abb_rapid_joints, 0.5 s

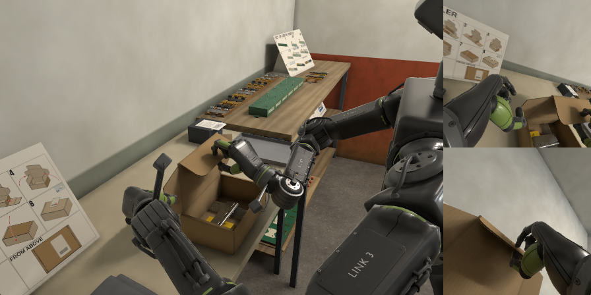R joints 59 13 -97 104 -54 -104 88, 519 6 208, 95 -16 -27, 27 1 96, 1, tips 19 34 108, 20 56 108, 7 45 63, -10 43 56, -22 41 51. L joints 56 69 -62 102 104 -23 43, 546 220 201, 12 -87 -48, -99 -14 1, 17, tips 17 -24 106, 17 -69 107, 6 -43 75, -10 -40 66, -22 -39 60. Torso joints 425. Base. Camera 113 716 638, 42 -79 -44, -88 -47 -2
T_ROB_R: MoveAbsJ [59.2,13.0,-97.4,103.7,-53.6,-103.5,88.0], vmax, fine, tool0;
T_ROB_R: g_MoveTo 1.2;
T_ROB_R: Set_thumb [18.8,34.1,107.9];
T_ROB_R: Set_index [19.6,55.9,107.9];
T_ROB_R: Set_middle [6.7,44.8,63.0];
T_ROB_R: Set_ring [-10.0,42.9,55.6];
T_ROB_R: Set_little [-21.8,41.4,50.9];
T_ROB_L: MoveAbsJ [55.6,68.9,-61.9,101.8,104.0,-23.4,43.3], vmax, fine, tool0;
T_ROB_L: g_MoveTo 17.2;
T_ROB_L: Set_thumb [17.2,-24.1,105.9];
T_ROB_L: Set_index [17.2,-69.4,107.3];
T_ROB_L: Set_middle [6.0,-43.2,74.6];
T_ROB_L: Set_ring [-9.8,-39.9,66.0];
T_ROB_L: Set_little [-21.5,-38.6,59.5];
Set_torso [425.1];
Set_base [0.0,0.0,0.0];

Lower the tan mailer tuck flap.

T_ROB_R: MoveAbsJ [54.9,12.4,-83.8,118.5,-44.0,-104.6,68.4], vmax, fine, tool0;
T_ROB_R: g_MoveTo 40.1;
T_ROB_R: Set_thumb [16.0,10.6,116.8];
T_ROB_R: Set_index [14.7,94.3,119.4];
T_ROB_R: Set_middle [6.7,44.6,69.6];
T_ROB_R: Set_ring [-9.9,41.1,61.2];
T_ROB_R: Set_little [-20.8,39.4,54.9];
T_ROB_L: MoveAbsJ [55.4,69.1,-61.8,102.0,104.3,-23.3,43.0], vmax, fine, tool0;
T_ROB_L: g_MoveTo 17.5;
T_ROB_L: Set_thumb [17.4,-24.0,106.1];
T_ROB_L: Set_index [17.1,-69.9,107.2];
T_ROB_L: Set_middle [6.0,-43.2,74.9];
T_ROB_L: Set_ring [-9.9,-40.3,65.8];
T_ROB_L: Set_little [-21.4,-38.6,59.6];
Set_base [0.0,0.1,0.0];
